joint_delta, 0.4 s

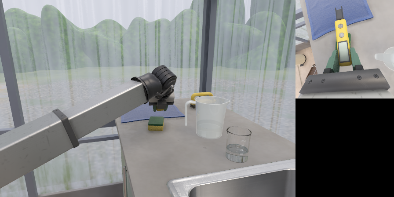R joints 22 105 179 216 34 -80 -54, 881 -265 1024, 55 38 -74, 56 -83 0, 31. Camera 152 -662 1288, 82 51 -27, 53 -85 -2

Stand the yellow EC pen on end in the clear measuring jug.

R497535551550426354437490
